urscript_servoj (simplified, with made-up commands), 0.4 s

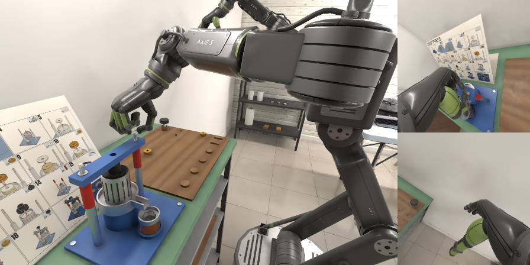R joints 119 43 -86 86 -96 89 -137, 547 -220 415, 0 0 -100, 100 0 0, 96, tips 15 -12 123, 21 106 124, 4 106 125, -13 107 122, -28 104 102. L joints 113 74 -110 105 61 -80 75, 491 452 203, 0 0 -100, -74 -67 0, 3, tips 17 -33 107, 18 -58 108, 7 -44 67, -10 -41 60, -22 -40 55. Torso joints 454. Base. Camera 193 816 416, 32 -85 -41, -93 -37 4
right: servoj([2.0788, 0.7545, -1.4949, 1.5094, -1.6700, 1.5462, -2.3892])
right: rq_move(0)
right: set_thumb([0.015, -0.012, 0.123])
right: set_index([0.021, 0.106, 0.124])
right: set_middle([0.004, 0.106, 0.125])
right: set_ring([-0.013, 0.107, 0.122])
right: set_little([-0.028, 0.104, 0.102])
left: servoj([1.9677, 1.2996, -1.9186, 1.8358, 1.0603, -1.3908, 1.3128])
left: rq_move(246)
left: set_thumb([0.017, -0.033, 0.107])
left: set_index([0.018, -0.058, 0.108])
left: set_middle([0.007, -0.044, 0.067])
left: set_ring([-0.010, -0.041, 0.060])
left: set_little([-0.022, -0.040, 0.055])
set_torso([0.454])
set_base([0.000, 0.000, 0.0000])

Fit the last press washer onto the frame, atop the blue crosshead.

left: servoj([1.9613, 1.2989, -1.9202, 1.8385, 1.0552, -1.3861, 1.3195])
left: rq_move(255)
left: set_thumb([0.017, -0.035, 0.106])
left: set_index([0.019, -0.055, 0.107])
left: set_ring([-0.010, -0.042, 0.060])
left: set_little([-0.021, -0.040, 0.054])
set_base([0.000, 0.000, -0.0003])
